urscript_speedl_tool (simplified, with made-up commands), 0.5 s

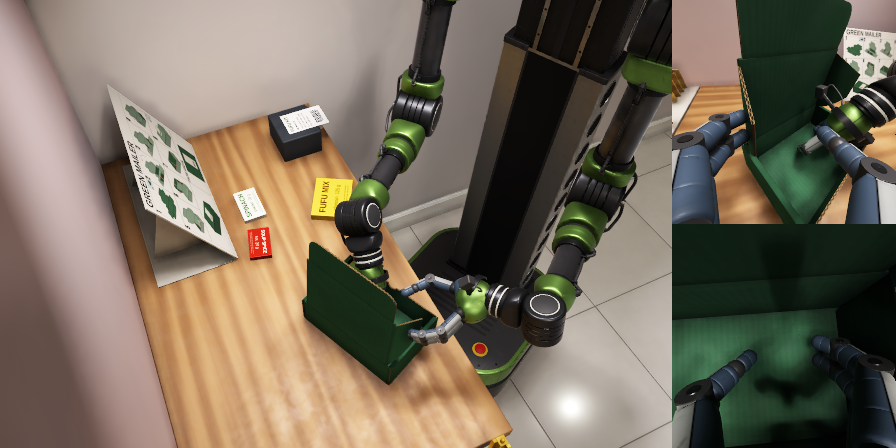R 11 1136 639, -33 90 -29, -74 -6 66, 60, tips 0 -39 145, 12 38 146, -12 38 146. L 131 992 565, -95 30 -8, -8 0 100, 74, tips 0 45 145, 12 -47 146, -12 -45 147. Base. Camera 1158, -1 79 62, 100 1 0

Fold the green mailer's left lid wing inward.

right: speedl(in_tool([0.000, 0.000, 0.000, 0.00, 0.00, 0.00]), a=5)
right: rq_move(129)
right: set_thumb([0.000, 0.000, 0.000])
right: set_index([0.000, 0.000, 0.000])
right: set_middle([0.000, -0.002, -0.001])
left: speedl(in_tool([0.036, 0.016, 0.090, 0.00, 0.00, 0.00]), a=5)
left: rq_move(113)
left: set_thumb([0.000, 0.000, 0.000])
left: set_index([0.000, 0.005, 0.000])
left: set_middle([0.000, -0.006, 0.000])
set_base([0.000, 0.000, 0.000])
